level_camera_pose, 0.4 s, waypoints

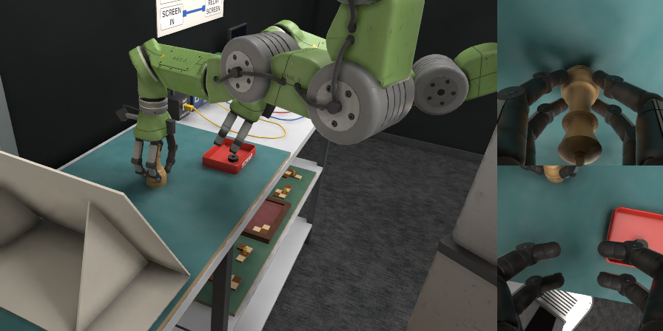R -16 430 842, -37 92 7, 19 0 98, 34, tips 18 -25 131, 18 25 131, -18 25 131, -18 -25 130. L -178 505 830, -1 100 0, 35 0 94, 24, tips 18 20 147, 18 -20 147, -18 -21 147, -18 20 147. Base. Camera 1352, 4 50 87, 100 -7 0
R496607461463592507519500598034t500500500i500500500m500500500r500500500 L456626458499600500535500594024t500500500i500500500m500500500r500500500 B500500500

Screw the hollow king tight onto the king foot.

Ri500500499m500501500 L455627457500600500535500594004t500488494i500519491m500520491r500480491
